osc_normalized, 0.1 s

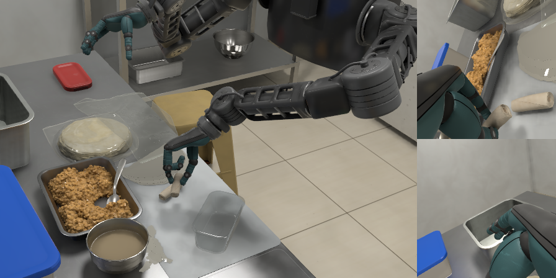R 545 -259 316, 66 39 -64, 55 -84 5, 96, tips 15 -12 123, 21 106 124, 4 106 125, -13 107 122. L 546 17 77, 36 25 -90, -68 73 -6, 5, tips 15 -32 124, 16 -60 125, 6 -44 70, -10 -41 61. Camera 1280 856 918, -59 -60 -54, -73 68 5

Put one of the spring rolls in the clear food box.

[0.000, 0.000, 0.000, 0.000, 0.000, 0.000, -1.00, 0.000, 0.000, 0.000, 0.000, 0.000, 0.000, 0.000, 0.000, 0.000, 0.000, 0.000, 0.000, 0.009, 0.087, 0.066, -0.036, -0.046, 0.084, 1.00, 0.000, 0.000, 0.000, 0.000, 0.000, 0.000, 0.000, 0.000, 0.000, 0.000, 0.000, 0.000]
